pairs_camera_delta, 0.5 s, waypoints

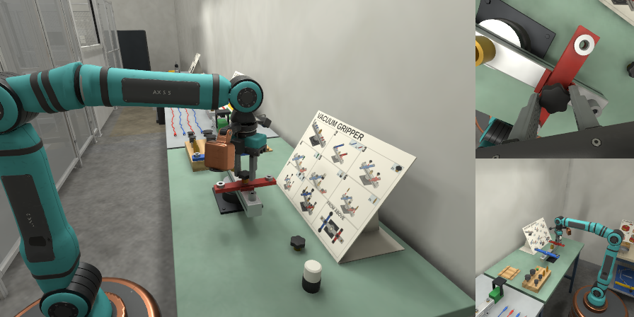R 20 43 783, 2 91 41, 84 21 -51, 39. Camera 513, -2 -91 -41

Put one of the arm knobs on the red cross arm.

position x=-1 y=+2 z=+2 rotation rx=+0.6 ry=+29.0 rz=+13.1 grip=-10
